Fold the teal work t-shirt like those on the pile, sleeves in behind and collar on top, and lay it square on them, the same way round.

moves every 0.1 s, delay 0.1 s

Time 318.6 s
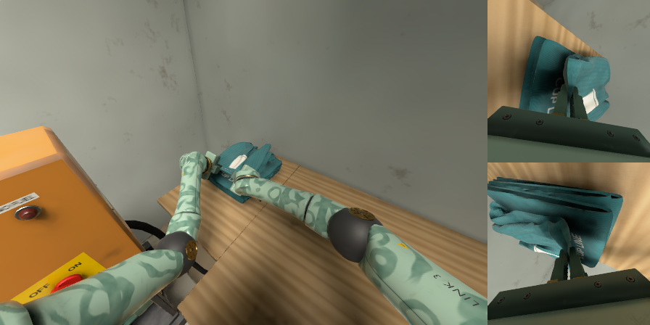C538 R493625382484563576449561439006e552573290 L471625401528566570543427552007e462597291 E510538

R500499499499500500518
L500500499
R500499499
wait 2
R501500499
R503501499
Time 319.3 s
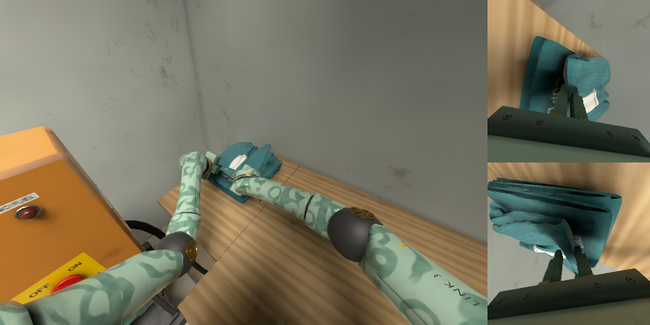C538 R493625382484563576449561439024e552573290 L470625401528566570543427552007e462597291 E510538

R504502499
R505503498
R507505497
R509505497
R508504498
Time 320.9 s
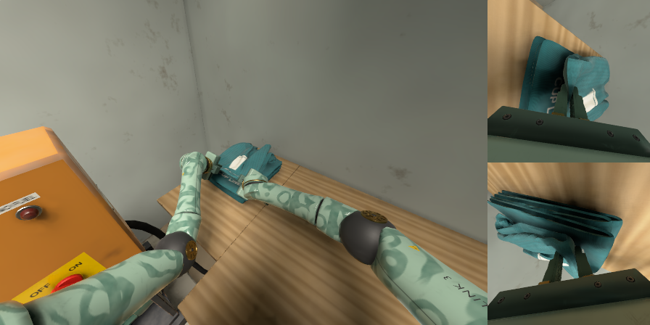C538 R500630381483563576449560439007e558575290 L471625401528566570543427552007e462597291 E510538

hold
R499501500
hold
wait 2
L500500500499500500517
hold
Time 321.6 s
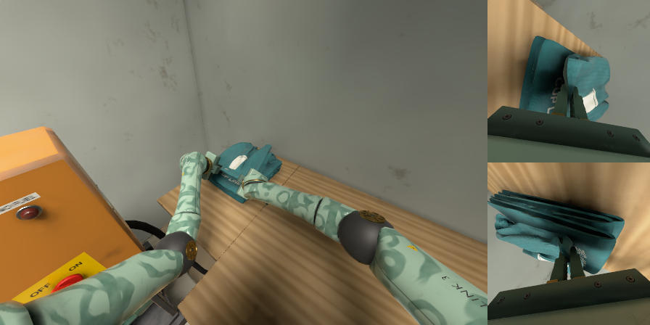C538 R499630381484563576449561439007e558575290 L471625401528566570543427553016e462597291 E510538

hold
hold
hold
L499500501
L498500502
L496501503
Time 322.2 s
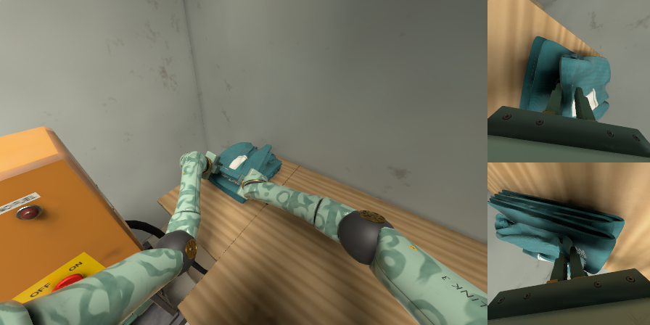C538 R499630381484563576449561439007e558575290 L470625401528567569543427553024e461596292 E510538

L494501505
L493501506
L493502506
L494501506
L494501505
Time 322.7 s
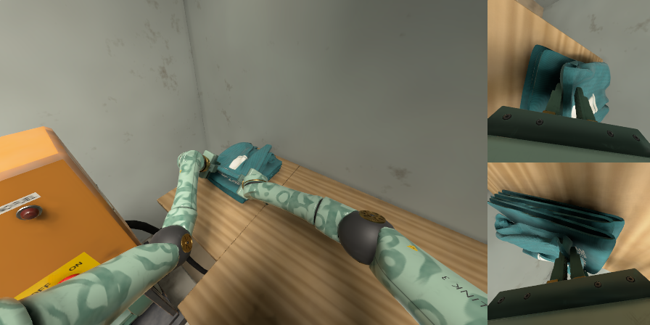C538 R499630381484563576449561439007e558575290 L467626405528567569543427553024e458595295 E510538

L495501504
L497501503
hold
hold
hold
hold
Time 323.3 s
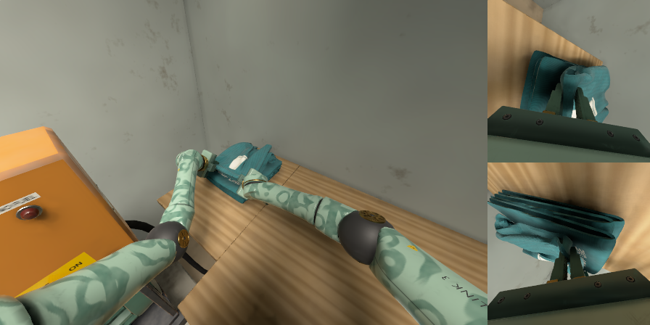C538 R499630381484563576449561439007e558575290 L465627406528567569543427553024e456594296 E510538

hold
L500500501
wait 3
L500501500500500500490
L500501501500500500490
L500501501500500500492
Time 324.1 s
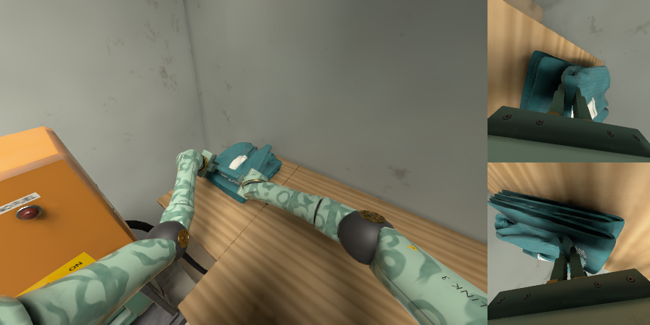C538 R499630381484563576449561439007e558575290 L466627406528567569543427553014e456594296 E510538

L500500500500500500493
L500500500500500500495
hold
hold
R501495501501499500500 L501494502502500499500
R502487502503499499500 L502487504503499498500
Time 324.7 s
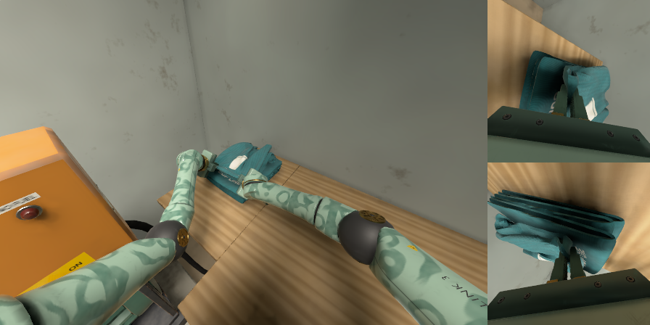C538 R499630381484563576449561439007e558575290 L466627406528567569543427553008e456593296 E510538

R504477503506498498500 L505479506505499497500
R506468504508497497500 L507472508507499496500
R507460505510497497500 L508465509509499494500
R507455507511496497500e519484504 L508460511510498493500e508494503
R508455508511496496500e517481505 L509458512509498494500e509491505
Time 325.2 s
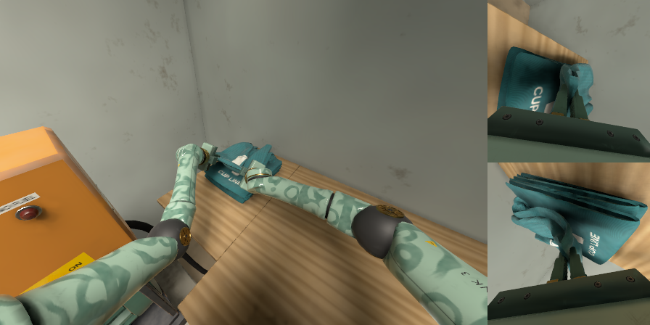C538 R502614384482553583455571446006e567569292 L469613411531555577536418544008e459591297 E510538

R509455509510497495500 L509457512508499494500e506489507
R510455510509497495500 L509456512508499494500e505488507
R509455510510497495500 L509455512509498494500e505487507
R509455509510497495500 L508455510509498494500e505488507
R507454507510497495500 L506455508508499494500e504488507
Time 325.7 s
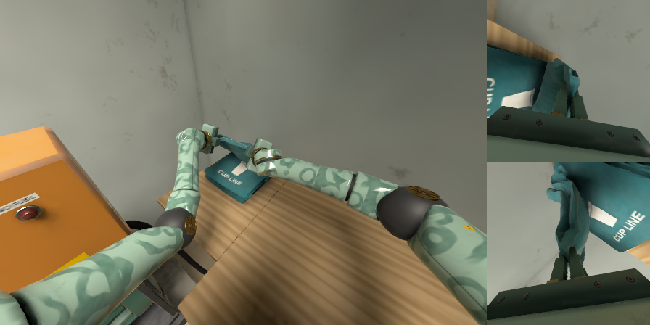C538 R507589390481538590465583457006e574558294 L474589418534539586525409531008e462585301 E510538

R505454505509497495500 L504455507507499495500e504487507
R504454503508498495500 L503454505506499496500e504486507
R503454502507499496500 L503454503505499496500e504485507
R503454502506499496500 L502455502505500496500e504483508
R503454501506498496500 L502454502505500497500
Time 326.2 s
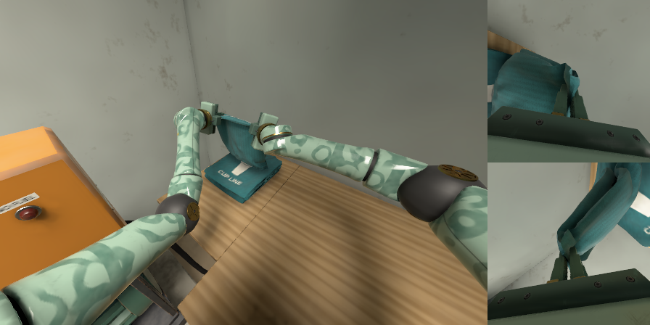C538 R510564393480526594474591469006e577546295 L476564421536526590517404521008e464576305 E510538

R502455500506498496500 L501455502504499497500
R501458500506499496500 L501459501504499497500
R501464500505499496500 L500464500504499497500
R500473499504499497500 L499472500
R500481499 L499480500502500499500
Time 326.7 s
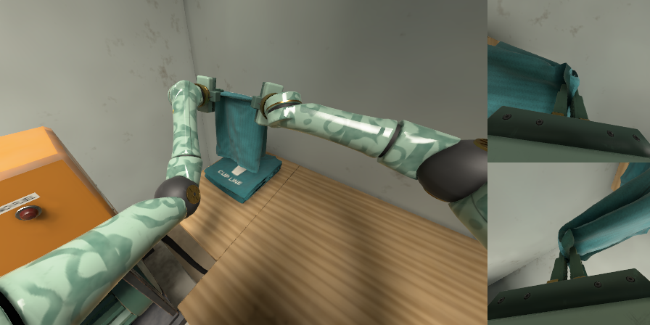C538 R510544394479519596481595477006e578537295 L477544421536519591512402515008e465569308 E510538

R500489499 L500490500
R500496499501500500500
hold
hold
hold
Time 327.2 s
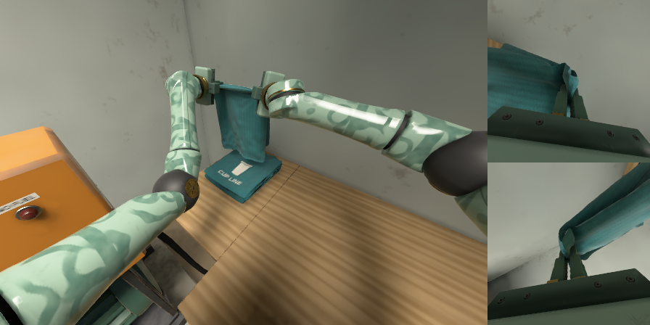C538 R511539394479517596482596479006e578535294 L477539422537517592511402514008e464566309 E510538

hold
hold
hold
hold
hold
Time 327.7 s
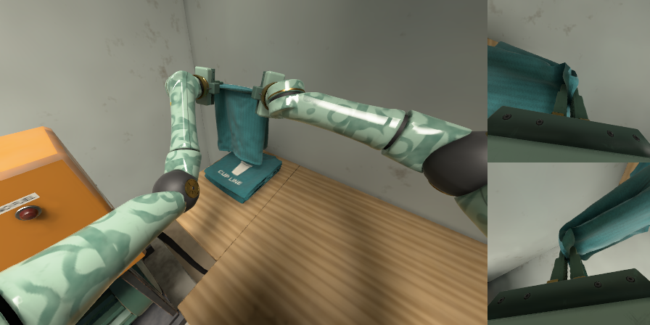C538 R511539394479517596482596479006e578535294 L477539422537517592511402514008e465566309 E510538

hold
hold
hold
hold
hold
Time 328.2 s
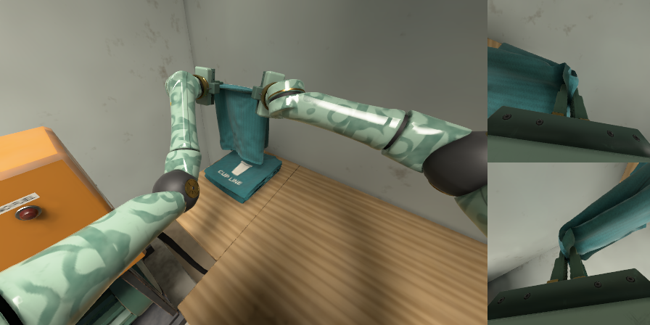C538 R511539394479517596482596479006e578535294 L477539422537517592511402514008e465566309 E510538

hold
hold
hold
hold
hold
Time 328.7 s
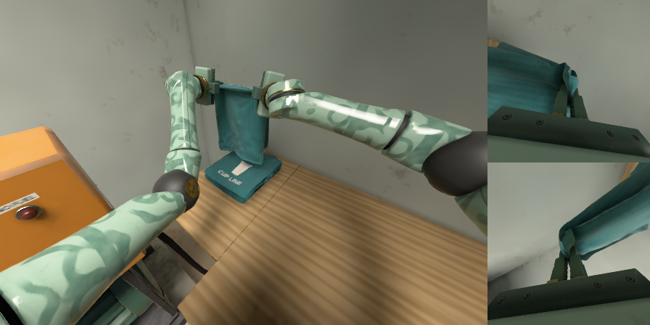C538 R511539394479517596482596479006e578535294 L477539422537517592511402514008e465566309 E510538

hold
hold
hold
hold
hold
